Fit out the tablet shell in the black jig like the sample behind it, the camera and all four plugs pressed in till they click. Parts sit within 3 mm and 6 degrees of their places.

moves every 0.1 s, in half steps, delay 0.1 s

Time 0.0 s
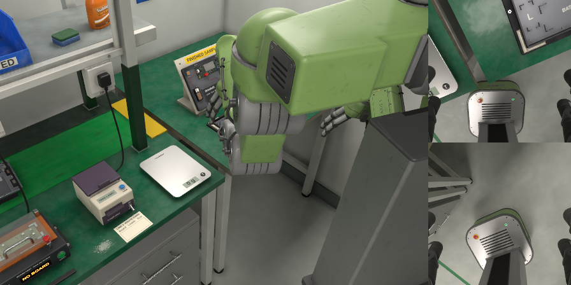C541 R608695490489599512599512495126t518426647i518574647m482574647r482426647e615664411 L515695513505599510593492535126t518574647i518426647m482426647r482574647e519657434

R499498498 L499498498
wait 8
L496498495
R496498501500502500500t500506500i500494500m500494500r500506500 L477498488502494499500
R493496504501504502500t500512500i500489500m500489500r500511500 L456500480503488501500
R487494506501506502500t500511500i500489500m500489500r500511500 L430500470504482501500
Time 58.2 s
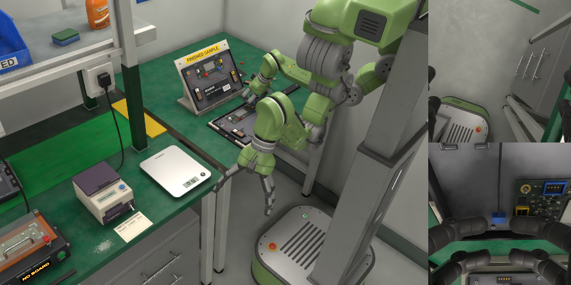C541 R542742598474593526429500429019t518482631i518517630m482517630r482482630e629695554 L522695419475593471409489541126t518574647i518426647m482426647r482574647e574690480

Ri500501501
hold
Rt500504500i500499501m500498500r500503500
Rt500506500i500496501m500495500r500505500
Rr500505500
Rt500504500i500496501m500495500r500505500
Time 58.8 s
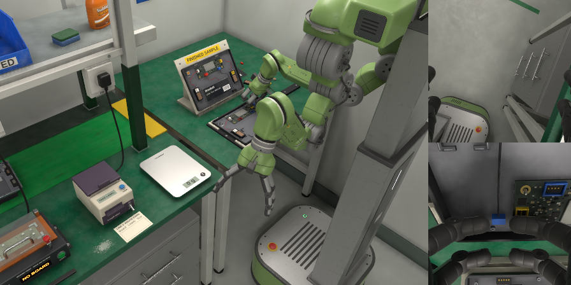C541 R542742598474593526429500429013t518486631i518515630m482515630r482485631e629695554 L522695419475593471409489541126t518574647i518426647m482426647r482574647e574690480

Rt500503500i500496501m500495500r500505500
Rt500503500i500496501m500495500r500505500
Rt500499500i500500501m500495501r500505500
Rm500495500r500505500
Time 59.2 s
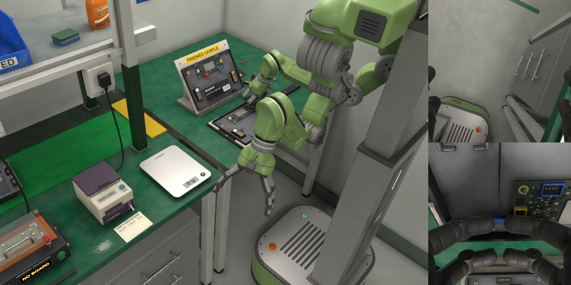C541 R542741598474593526429500429008t518489631i518512631m482510630r482490631e629695554 L522695419475593471409489541126t518574647i518426647m482426647r482574647e574690480

Rt500501499i500498499m500499499r500501499
Rt500504498i500495498m500497497r500504497
R503500501t500506497i500492496m500494495r500507495
R503492501t500507497i500490496m500493496
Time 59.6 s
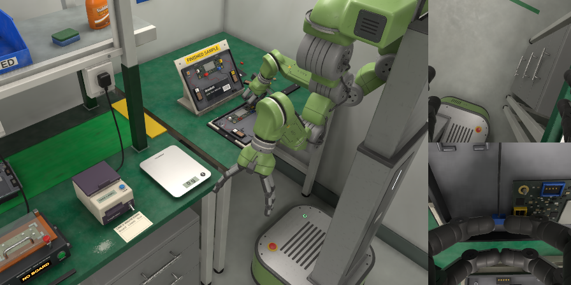C541 R542742598474593526429500429008t518489631i518512630m482507630r482494630e629695554 L522695419475593471409489541126t518574647i518426647m482426647r482574647e574690480

R502482499
R498474488t500505497i500493497m500496498r500504498
R496476474499502498500t500503497i500495497m500498499r500502499
R495484458497502497500
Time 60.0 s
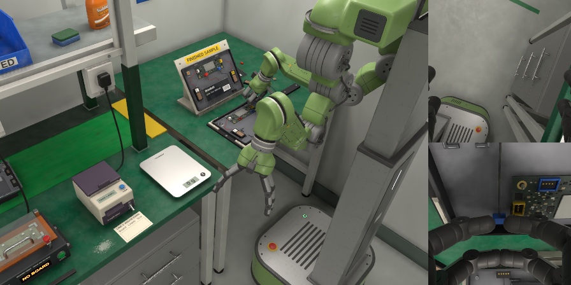C541 R541738596474593526429500430007t518489632i518512631m482506629r482494629e628694554 L522695419475593471409489541126t518574647i518426647m482426647r482574647e574690480

R493492450495500497500
R493498452
R496500459497500497500
R499500475
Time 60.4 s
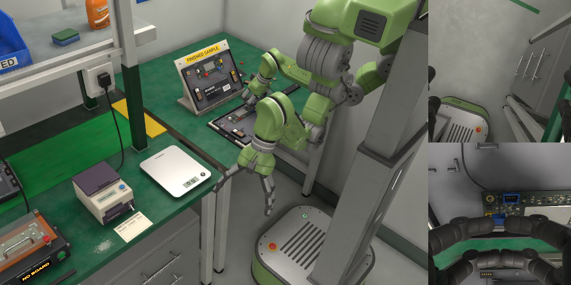C541 R540737587476594524429500430007t518489631i518512631m482507630r482494630e628694553 L522695419475593471409489541126t518574647i518426647m482426647r482574647e574690480

hold
hold
hold
R503508501496502501500t500505497i500492495m500495497r500505497
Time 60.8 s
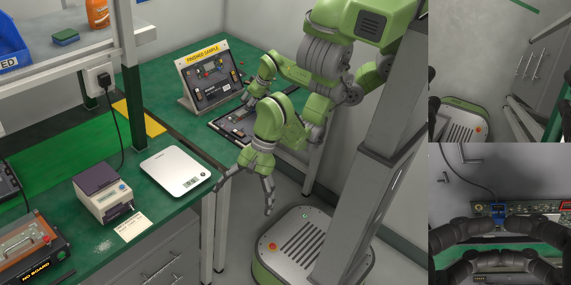C541 R540737585477595524429500430007t518489631i518512631m482507630r482494630e627693553 L522695419475593471409489541126t518574647i518426647m482426647r482574647e574690480

R503516501492504500500t500508496i500488493m500491495r500509495
R503518501492502500500t500509495i500487492m500490494r500510494
R503514501i500486492m500490494r500510494
R503512501
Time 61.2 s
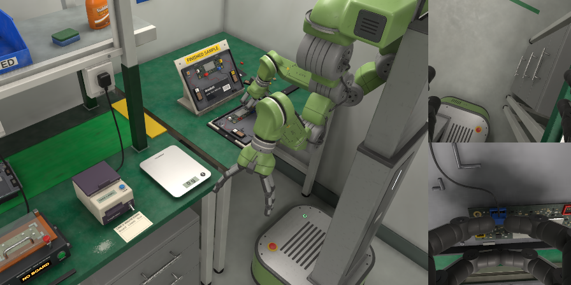C541 R540740585477595520428497431000t518492630i518507628m482506629r482494629e627694553 L522695419475593471409489541126t518574647i518426647m482426647r482574647e574690480

R502512499t500507495m500488493r500511493
R499516498t500508495i500491495m500486491r500514491
R499520498t500510494i500489493m500484489r500516489
R499518498t500511493i500487492m500482487r500518487
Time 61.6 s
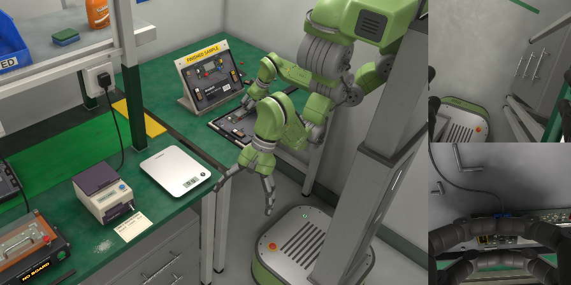C541 R540742585477595520428497431000t518492628i518504626m482506629r482494629e628694553 L522695419475593471409489541126t518574647i518426647m482426647r482574647e574690480

R499514498t500513492i500485491m500480485r500520485
R499502498t500514491i500483489m500478483r500522483
R499494498t500497503i500500505m500498502r500502502
R499494498t500503499i500496500m500492496r500508496
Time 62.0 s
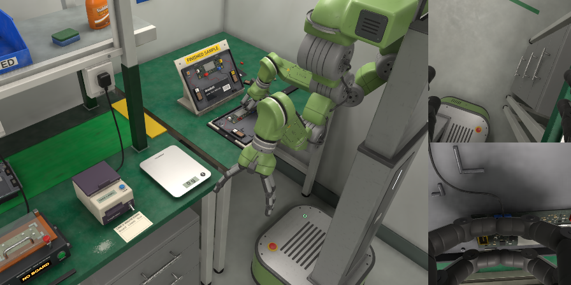C541 R540741585477596519428497431000t518492629i518503627m482505629r482495630e627694553 L522695419475593471409489541126t518574647i518426647m482426647r482574647e574690480

R499496498t500509494i500488492m500484489r500516489
Rt500517488i500480484m500475479r500525479
Ri500481485m500476481
Rt501516489r500523481
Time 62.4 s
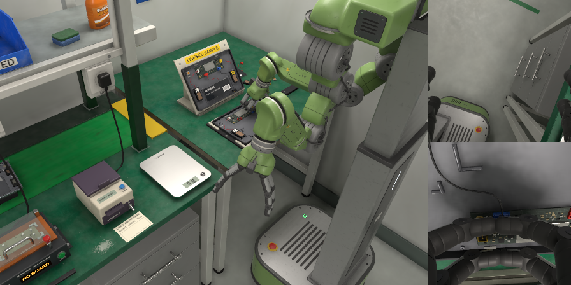C541 R540741585477595520428497431000t518492629i518503628m482505630r482495630e627694553 L522695419475593471409489541126t518574647i518426647m482426647r482574647e574690480

Rt501510493i500488490m500484488r500516488
Rt500499498i500502498m500499496r500501496
Rt500492502i500512502m500510501r500490501
Rt500491502i500513502m500511501r500489501
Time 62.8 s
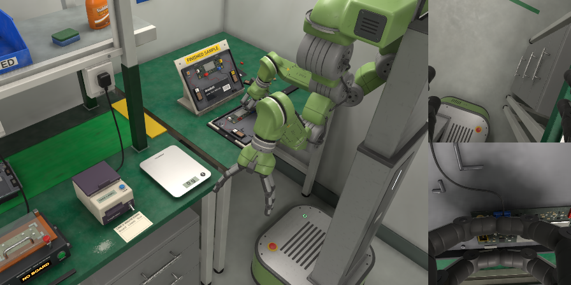C541 R540741585477595520428497431000t518490629i518506628m482507628r482493629e627694553 L522695419475593471409489541126t518574647i518426647m482426647r482574647e574690480

Ri500511503m500509502
hold
hold
hold
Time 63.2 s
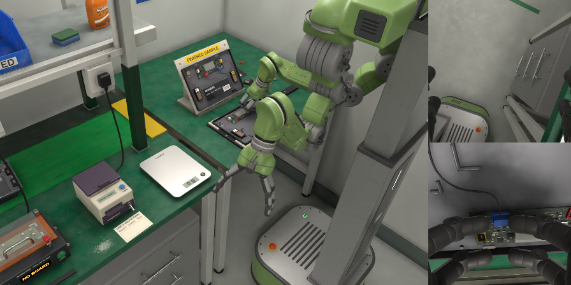C541 R540741585477595520428497431018t519483631i518516630m482516630r482484630e627694553 L522695419475593471409489541126t518574647i518426647m482426647r482574647e574690480

hold
hold
hold
R502498499499500498500
R500494500496500495500
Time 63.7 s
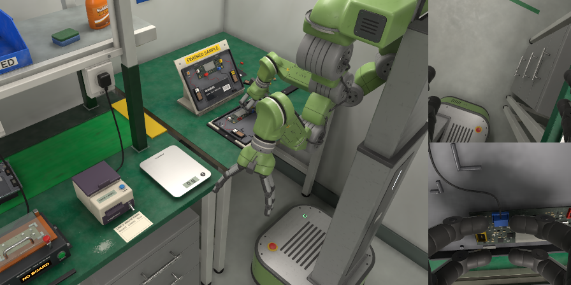C541 R540741585478595520428497431018t519483631i518517630m482516630r482484630e627694553 L522695419475593471409489541126t518574647i518426647m482426647r482574647e574690480

R500492500490500488500
R497494503481498481500
R495498504477496474500
R497500503478496476500
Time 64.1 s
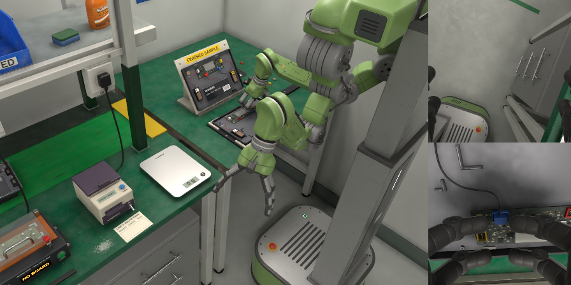C541 R540740585486598512428498431018t519483631i518517630m482516630r482484630e621692555 L522695419475593471409489541126t518574647i518426647m482426647r482574647e574690480

R498500501483498480500
R500500500491500490500
R502498499497500497500
hold
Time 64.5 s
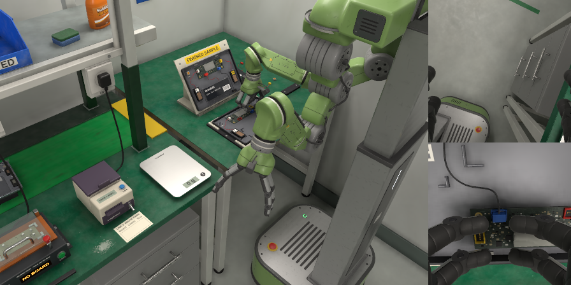C541 R539741585499600500429500430018t519483631i518517630m482516630r482484630e612688560 L522695419476593471409489541126t518574647i518426647m482426647r482574647e574690480

hold
Rt500504500i500497500m500498500r500503500
Rt500506500i500495500m500495500r500505500
Ri500495500
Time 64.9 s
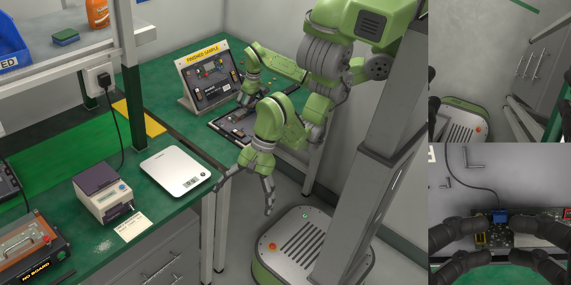C541 R539740585500600500429500430015t519485631i518516631m482515630r482485630e612688560 L522695419475593471409489541126t518574647i518426647m482426647r482574647e574690480

Rt500504500i500495500m500495500r500505500
Rt500503500i500495500m500495500r500505500
Rt500503500i500495500m500495500r500505500
Rt500504500i500495500m500495500r500505500
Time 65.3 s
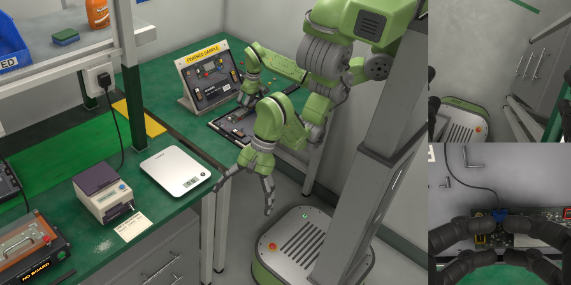C541 R539740585500600500429500430004t519490631i518510631m482510630r482490631e612688560 L522695419476593471409489541126t518574647i518426647m482426647r482574647e574690480

Rt500504500i500495500m500496500r500504500
R502500499t500502500i500499500m500499500r500501500
R502506499t500503497i500494496m500494496r500506496
R502514499t500502498i500496497m500495497r500505497
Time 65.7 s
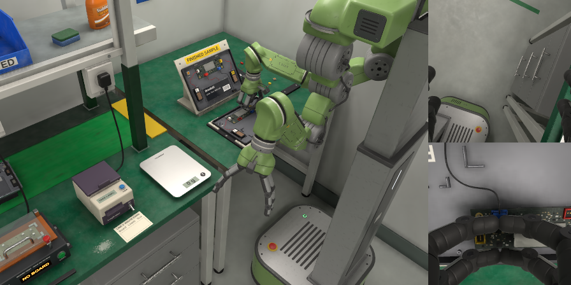C541 R539741585500600500429500430000t519493631i518507631m482507631r482493631e612688560 L522695419476593471409489541126t518574647i518426647m482426647r482574647e574690480

R502520499i500496498m500496498
R504522499
R506528498t500506497i500490495m500489494r500511494
R506534500t500511495i500484491m500483489r500517489
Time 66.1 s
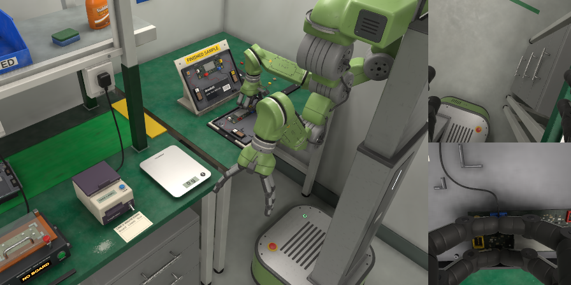C541 R539743585499600500429499430000t519493628i518505628m482506630r482494630e612688560 L522695419475593471409489541126t518574647i518426647m482426647r482574647e574690480

R506534500t500512494i500481489m500480486r500520486
R506528500i500482490
R505510503
R501490504
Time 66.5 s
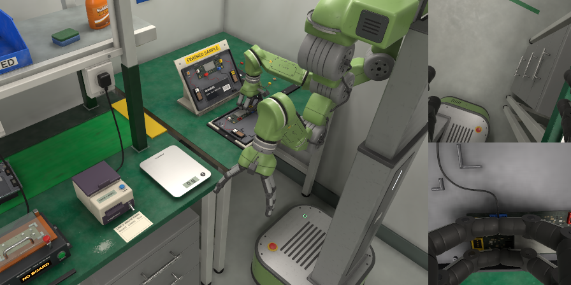C541 R539743584500600500429499430000t519494627i518505627m482506630r482495631e611688560 L523695419475593471409488541126t518574647i518426647m482426647r482574647e574690480

R497474505
R495464506i500481488
R499474503
hold
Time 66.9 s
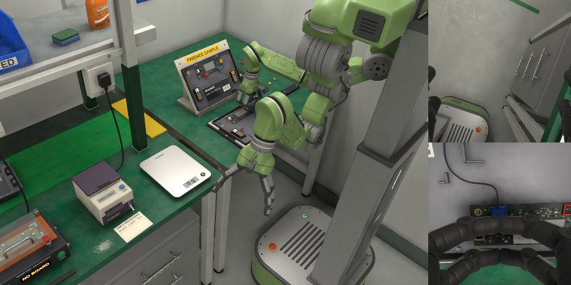C541 R538738586500600500429500430000t519495629i518504629m482506631r482495631e610687560 L522695419476593471409489541126t518574647i518426647m482426647r482574647e574690480

R502496499
hold
R503496501
R506478505501502502500t500505495i500490492m500488490r500512490
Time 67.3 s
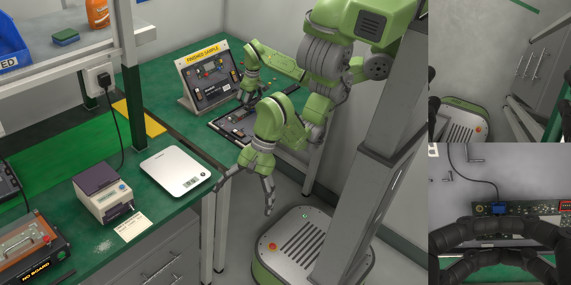C541 R538738586500600500429500430000t519494629i518504629m482506631r482495631e610686560 L522695419476593471409489541126t518574647i518426647m482426647r482574647e574690480

R511460513503504503500t500493499i500505498m500503497r500497497
R526464542507512508500t500485502i500516501m500514500r500486500
R542478573511522515500t500485503i500517502m500515501r500484501
R551488589514526519500t500491501m500512502r500488502
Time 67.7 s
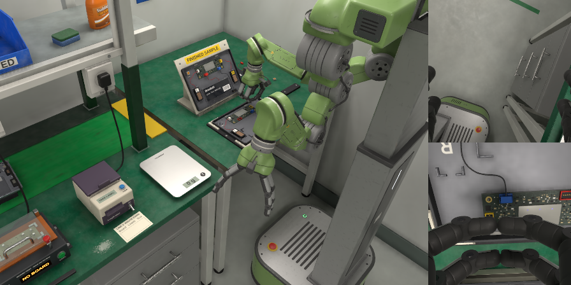C541 R542731592495600503425499434013t519484630i518513629m482513629r482488629e615687561 L522695419476593471409489541126t518574647i518426647m482426647r482574647e574690480

R552492593515526521500t500497500m500505501
R551494591513526521500
R551494591512526519500t500501500i500500501e539512498
R550496591511526513500i500499500e526506504
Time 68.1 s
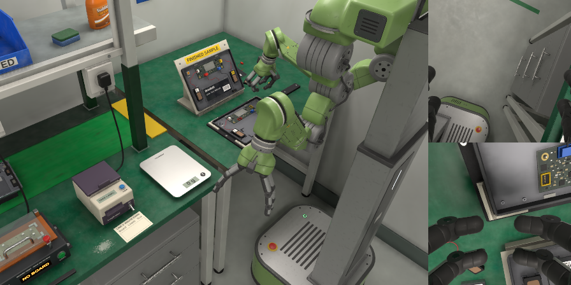C541 R550730610483598513415492448027t519478631i518521630m482520631r482479630e623690561 L522695419475593471409489541126t518574647i518426647m482426647r482574647e574690480

R548500592509526508500i500499500e511504513
R548506592504528501500i500499500m500499500r500501500e497500524
R548508592502528493500e486492536
R548510592503528489500
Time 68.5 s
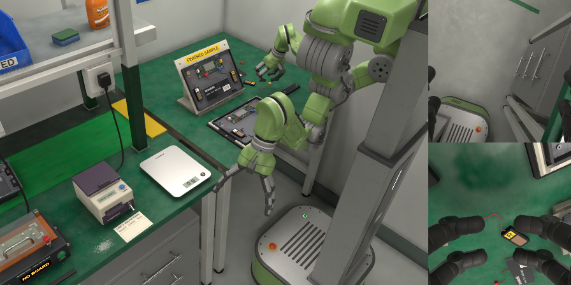C541 R562730632481596523406490467025t519479631i518520631m482520631r482480630e625690566 L522695419475593471409489541126t518574647i518426647m482426647r482574647e574690480

R545510591503528489500
R543510583503526491500
R538508574503522491500
R529506554502516493500
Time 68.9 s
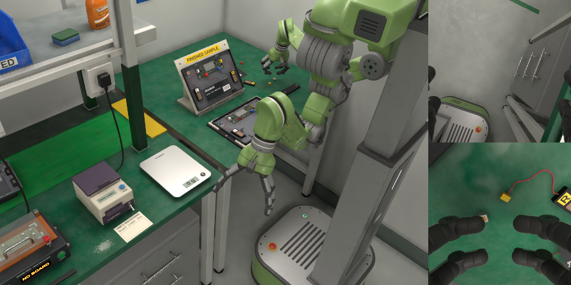C541 R572733651493596526401497486025t519479631i518520631m482520631r482480630e621688576 L522695419475593471409489541126t518574647i518426647m482426647r482574647e574690480

R519502534503510495500
R509500514
R503498503502502499500
hold
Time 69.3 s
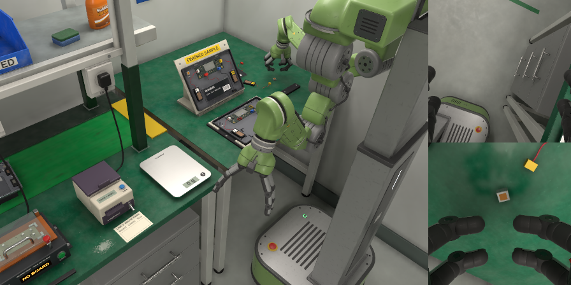C541 R575733658498596527400500492025t519479631i518520631m482520631r482480630e620687579 L522695419475593471409489541126t518574647i518426647m482426647r482574647e574690480

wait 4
R501498497
hold
hold
R499500498
hold
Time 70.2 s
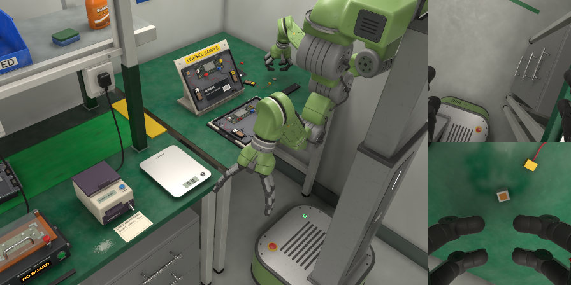C541 R575733658498596528400500493025t519479631i518520631m482520631r482480630e620687579 L522695419475593471409489541126t518574647i518426647m482426647r482574647e574690480

R499506498500494500500
R497514499500486500500
R495526497498476501500
R492532496498470501500
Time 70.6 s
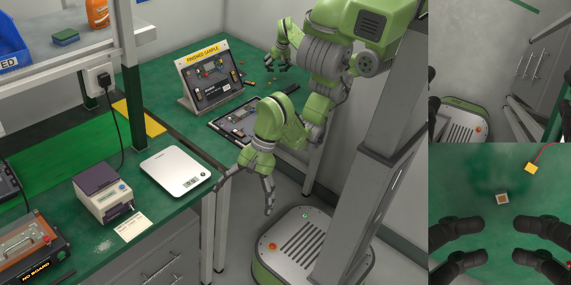C541 R574736657496596527401500486025t519479631i518520631m482520631r482480630e621688578 L522695419475593471409489541126t518574647i518426647m482426647r482574647e574690480

R492532496501472502500
R495528497501480502500
R499524496501488502500
R501520497
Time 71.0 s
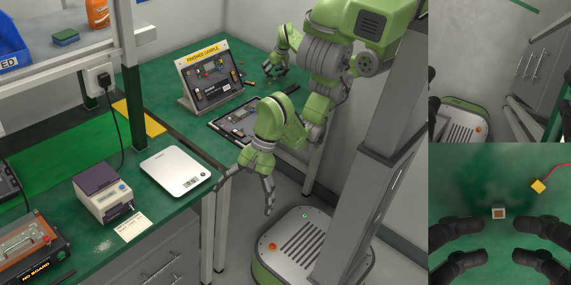C541 R572742657491596526405500469025t519479631i518520631m482520631r482480630e622689578 L522695419475593471409489541126t518574647i518426647m482426647r482574647e574690480

R502514499
hold
hold
hold
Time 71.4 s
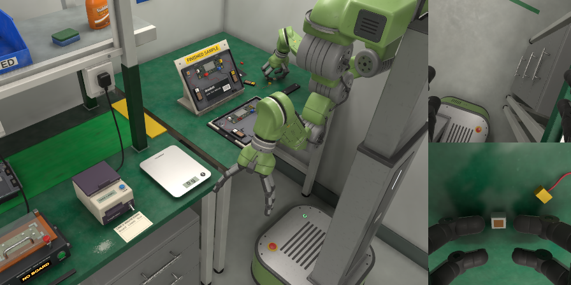C541 R572745657491596526405499467025t519479631i518520631m482520631r482480630e622690577 L522695419475593471409489541126t518574647i518426647m482426647r482574647e574690480

Rt500505500i500495500m500495500r500505500
hold
Ri500495500m500495500r500505500
Rt500503500i500495500m500495500r500505500
Rt500503500i500495500m500495500r500505500
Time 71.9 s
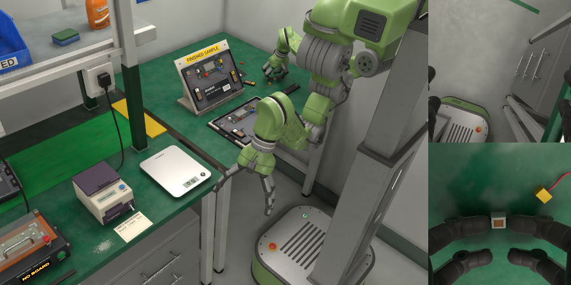C541 R572745657490596526405499468014t519485631i518515631m482514631r482486630e622690577 L522695419475593471409489541126t518574647i518426647m482426647r482574647e574690480

Rt500503500i500495500m500495500r500505500
Rt500504500i500495500m500495500r500505500
Rt500499500i500500499m500495500r500505500
Ri500500499m500495500r500505500
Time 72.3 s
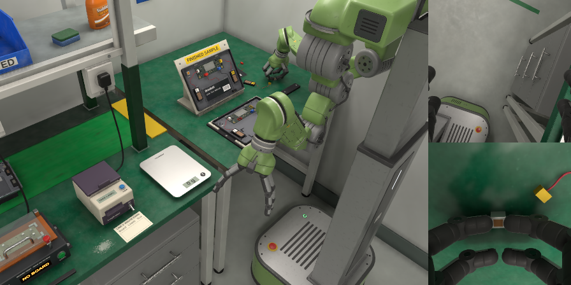C541 R572745657490596526405499468009t519487631i518512632m482508631r482492631e622690577 L522695419475593471409489541126t518574647i518426647m482426647r482574647e574690480

Rt500502499i500497498m500499499r500501499
Rt500504498i500493497m500497497r500503497
Rt500505498m500496497r500504497
R501496497i500493497
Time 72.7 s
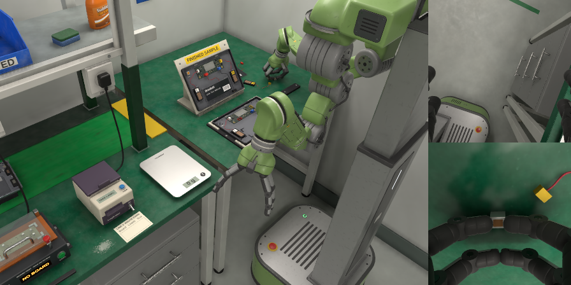C541 R572745657490596526405499468009t519487631i518511631m482506630r482494629e622690577 L522695419475593471409489541126t518574647i518426647m482426647r482574647e574690480

R501488497t500505498i500492497m500495498r500504498
R502476499t500505497i500491496m500495497r500505497
R502466499i500492496m500496498r500504498
R502470499t500503498i500495497m500498499r500502499
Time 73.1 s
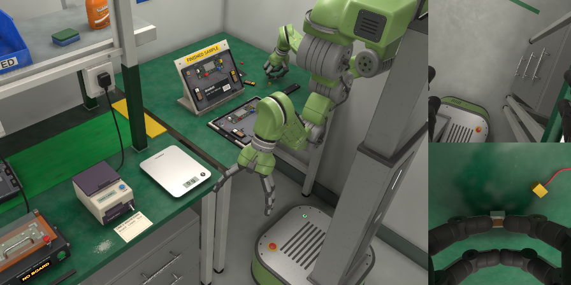C541 R572741657490596526405499467008t519487631i518511631m482506630r482494629e622689577 L522695419475593471409489541126t518574647i518426647m482426647r482574647e574690480

hold
hold
hold
hold
R499474496
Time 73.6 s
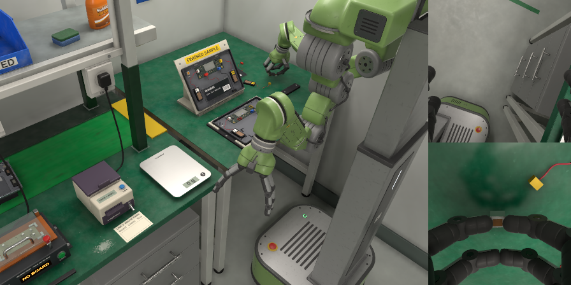C541 R572739657490596526405499468008t519487631i518511631m482506630r482493630e622689578 L522695419475593471409489541126t518574647i518426647m482426647r482574647e574690480

R491454486500498500500
R474456458499494503500i500494497
R455470430497490505500t500504498i500493496m500497498r500503498
R446482414498488507500m500496498r500504498
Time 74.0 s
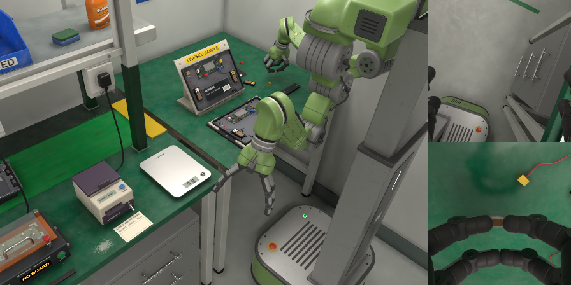C541 R569732651489596525406498465008t519487631i518511631m482506630r482493630e621688574 L522695419475593471409489541126t518574647i518426647m482426647r482574647e574690480

R443486411497486509500t500505497i500492495m500496497
R442488409497486509500t499506497i500491495m500495497r500505497
R441488412497486509500m500494497r500506497
R443488411496486508500t500507496i500490494
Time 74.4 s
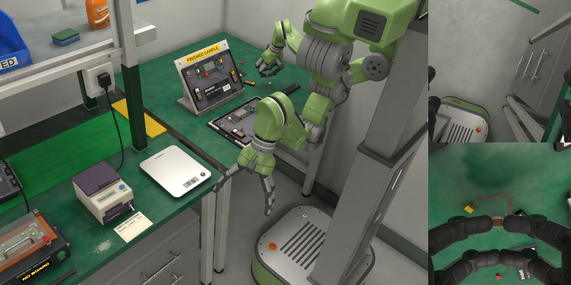C541 R557729634482596523410493457008t519487631i518511631m482506629r482494629e622690568 L522695419475593471409489541126t518574647i518426647m482426647r482574647e574690480

R443488411498486507500
R442492409498486507500m500494496
R442496409499486504500
R442500409501486502500
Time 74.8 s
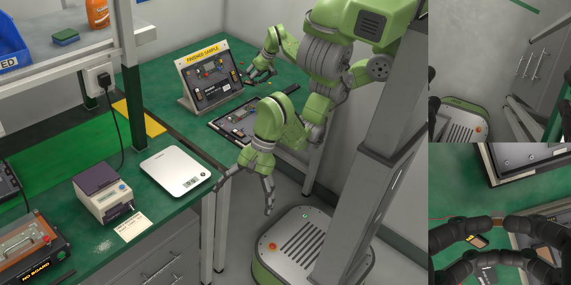C541 R543727613474595519416488447008t519487631i518511631m482506629r482494629e621691561 L522695419475593471409489541126t518574647i518426647m482426647r482574647e574690480

R441502412501488497500
R441506412501488496500
R440508410503488495500t500506497i500491495m500495497r500505497
R442510409503488495500t500505497i500492496m500496498r500504498
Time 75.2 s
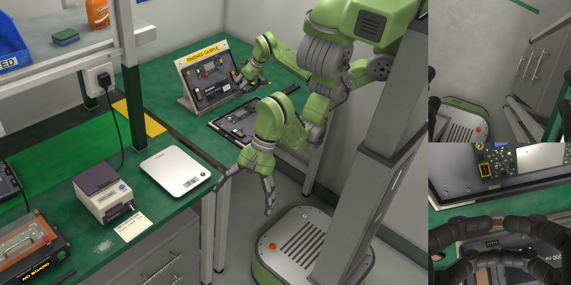C541 R531727596475595518420490440008t519487631i518511631m482506629r482494629e616690559 L522695419475593471409489541126t518574647i518426647m482426647r482574647e574690480

R443508411502488493500t500503498i500495497m500499499r500502499
R443508411502488493500t500504498i500494497m500498499
R442508414503488495500t500505497i500493496m500496498r500503498
R442516422501490496500i500492496r500504498
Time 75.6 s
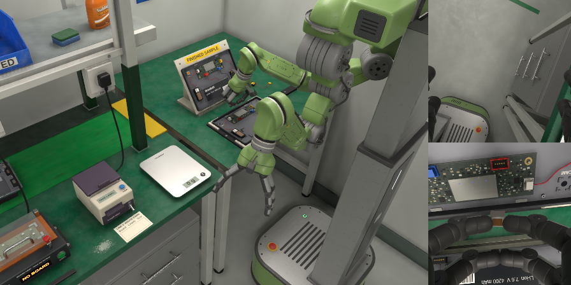C541 R517730574479596519426497433008t519487631i518511631m482506630r482494629e603687553 L522695419475593471409489541126t518574647i518426647m482426647r482574647e574690480

R444524436499492496500t500506496i500491495m500495497r500505497
R455530462m500494496r500506496
R468528485t500507496i500490494
R487518498r500506497
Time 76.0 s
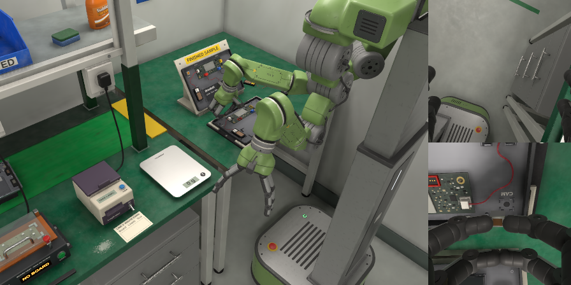C541 R506736562481596518429499430008t519487631i518511631m482506629r482494629e594684550 L522695419476593471409489541126t518574647i518426647m482426647r482574647e574690480

hold
R503500501501500502500t500506497i500491495m500495498r500505498
R503498501t500504498i500494497m500497499r500502499
R503500501i500495497m500498499
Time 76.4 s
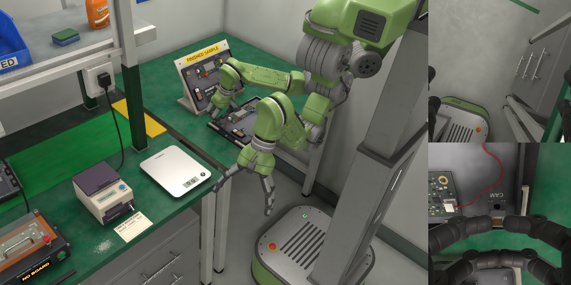C541 R504737562480596518429499430008t519487631i518511631m482506629r482494629e594684550 L522695419475593471409489541126t518574647i518426647m482426647r482574647e574690480

R503506501505498496500
R503514501509496495500r500502499
R503514501507496496500
R501510502
